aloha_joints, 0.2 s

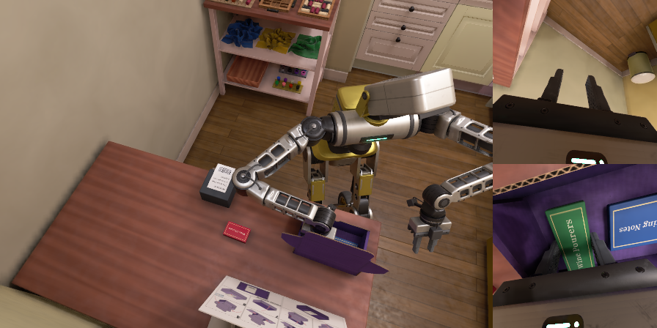R joints 73 62 -75 120 -97 94 -95, 375 -248 881, 0 0 -100, 47 88 0, 51. L joints 113 31 -107 114 -105 74 -95, 475 83 974, 50 -1 -87, 2 100 0, 40. Torso joints 357. Base. Camera 722 -508 2059, -51 4 -86, 12 99 -3
[1.966, 0.544, -1.859, 1.994, -1.825, 1.283, -1.656, 0.36, 1.276, 1.089, -1.303, 2.099, -1.686, 1.644, -1.665, 0.46, 0.357, 0.000, 0.000, 0.000]

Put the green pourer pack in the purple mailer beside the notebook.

[1.966, 0.544, -1.860, 1.994, -1.826, 1.283, -1.656, 0.36, 1.268, 1.088, -1.307, 2.098, -1.697, 1.634, -1.665, 0.44, 0.357, 0.000, 0.000, 0.000]
